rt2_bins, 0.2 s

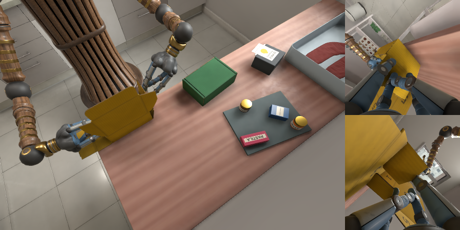R 723 -141 852, 4 99 -14, -1 14 99, 0, tips 0 29 160, 33 6 190, -1 37 190, -31 4 189. L 699 155 882, 11 -76 -64, -10 63 -77, 0, tips 0 -26 160, 32 -5 190, -1 -32 189, -32 -4 190. Base. Camera 1218 6 1575, -42 19 -89, 54 84 -8

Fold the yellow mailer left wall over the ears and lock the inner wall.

0 128 128 128 128 128 128 255 128 128 128 127 128 128 128 128 128 128 128 128 140 113 132 144 130 110 255 128 128 128 128 128 128 128 129 128 128 128 128 128 128 128
